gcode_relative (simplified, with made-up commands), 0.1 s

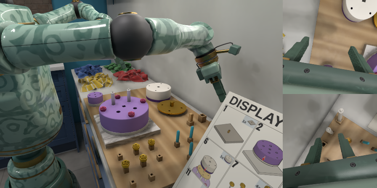R 688 -276 178, 37 -30 -88, -63 -78 0, 38. L 447 190 192, 34 3 -94, 9 -100 0, 91. Base. Camera 256 -721 431, 29 87 -40, 95 -32 -1

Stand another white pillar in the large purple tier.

T1 G91 G1 X7.2 Y-5.2 Z-3.8 A0.0 B-0.2 C-0.3 S40.8
